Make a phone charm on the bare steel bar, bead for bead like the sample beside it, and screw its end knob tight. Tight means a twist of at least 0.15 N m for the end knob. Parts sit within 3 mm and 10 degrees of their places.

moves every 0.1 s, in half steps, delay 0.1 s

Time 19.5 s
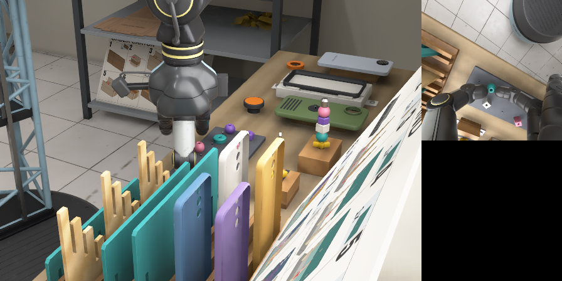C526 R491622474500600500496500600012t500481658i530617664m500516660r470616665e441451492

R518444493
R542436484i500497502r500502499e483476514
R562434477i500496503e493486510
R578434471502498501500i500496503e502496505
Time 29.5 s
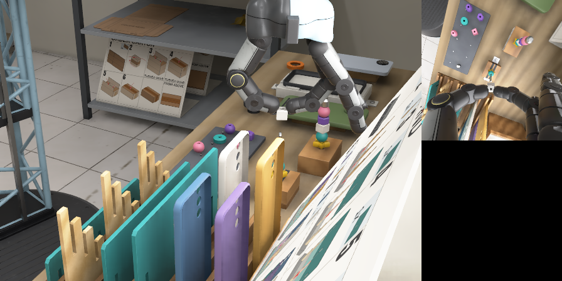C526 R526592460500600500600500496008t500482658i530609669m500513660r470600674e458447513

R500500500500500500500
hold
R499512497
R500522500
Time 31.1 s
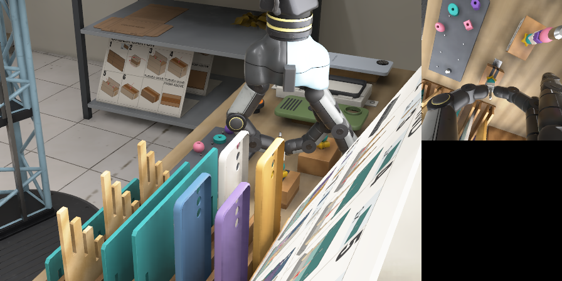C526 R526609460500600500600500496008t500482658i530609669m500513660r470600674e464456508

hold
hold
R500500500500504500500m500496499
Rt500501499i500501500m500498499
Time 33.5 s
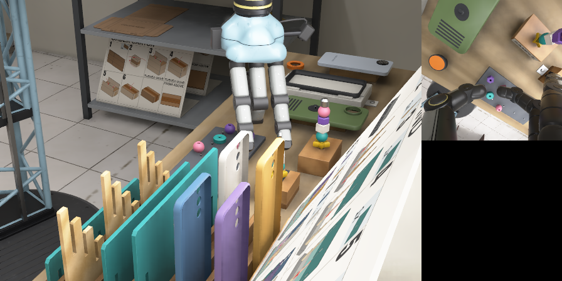C526 R517614502500600500517500401019t500478658i530615665m500520660r470622659e474446544

R500500500
Ri500505496
R500502500i500505496
R499514502500506500500i500505496
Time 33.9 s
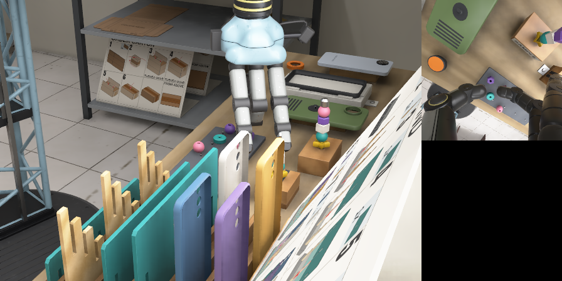C526 R517614502500600500516500401019t500478657i530620662m500520660r470622659e475447544

R500526504500512500500i500504496
R501532503
R500530500i500503497
R498524499i500505496
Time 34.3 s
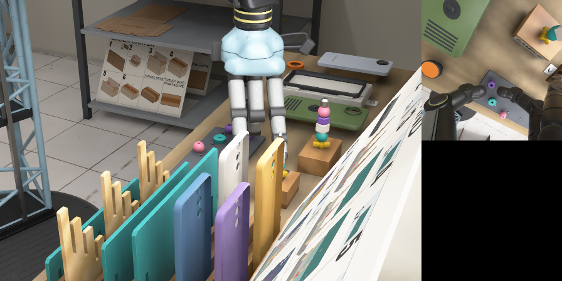C526 R517620502500600500511500401019t500478657i530621660m500520660r470622659e477450543

R500516500
R500508500i500502498
hold
hold
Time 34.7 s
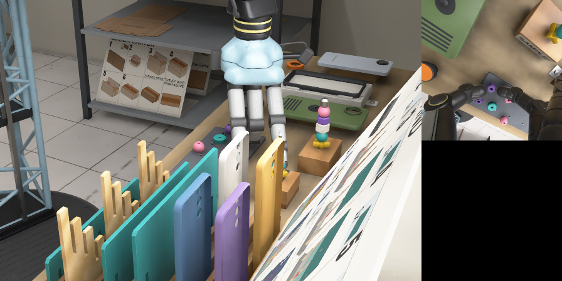C526 R517623502500600500511500401019t500478657i530625657m500520660r470622659e479453542

hold
Rt500503500m500497500r500502498
Rt500505500m500495500
hold
Rt500504500m500496500r500503497
Rt500499500m500499500
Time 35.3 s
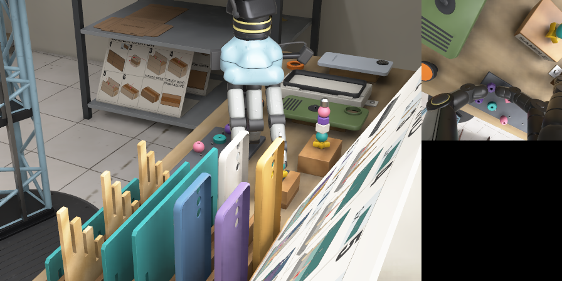C526 R517623502500600500511500401011t500481657i530624657m500516660r470621660e479453542

Rt500501499i500496504m500496498r500501499
R500492500i500493506r500497503
R500478500t500503499i500493506m500495498r500494504
R501458498500498500500i500492506r500494505
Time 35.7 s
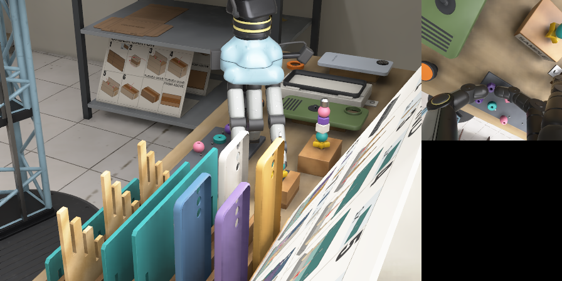C526 R517622502500600500511500401010t500481658i530621660m500514660r470619662e478452542

R501438494500490500500i500492506r500494505
R504418480500478500500i500492506r500493505
R510404458500466500500i500492505r500497502
R514408432502458501500i500495503r500499501
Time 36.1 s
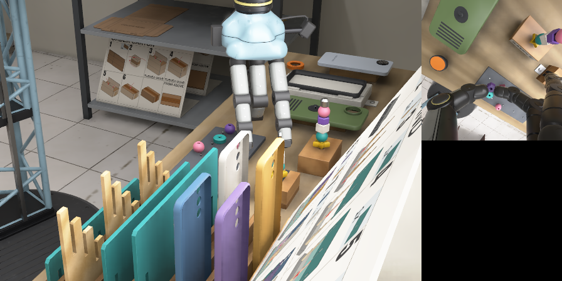C526 R518610500501600500519500402010t500481658i530612667m500514660r470611668e472444544

R519424408501452503500r500498501
R522448394501450503500i500496502r500498501
R524472390500454500500
R521490398500462500500i500496502r500497501
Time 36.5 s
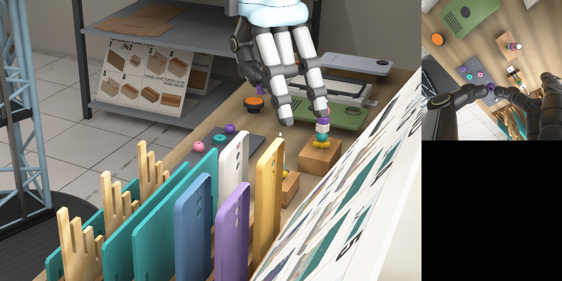C526 R521593482500600500551500414010t500481658i530606671m500514660r470608670e464439536

R516500413500472500500i500496502r500496502
R513506436500482500500r500495502
R509506454500490500500r500495503
R506504472498494499500
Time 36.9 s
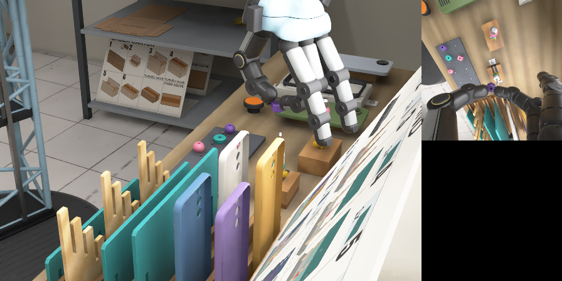C526 R525592463499600500569501428010t500481658i530601673m500514660r470604672e464446523

hold
R501500498
hold
hold
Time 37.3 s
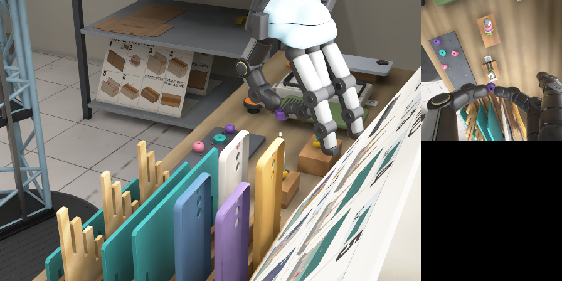C526 R526593460500600500571500430010t500481658i530600674m500514660r470601674e465448521

R497512501
R496522500
R497526501
R500520500
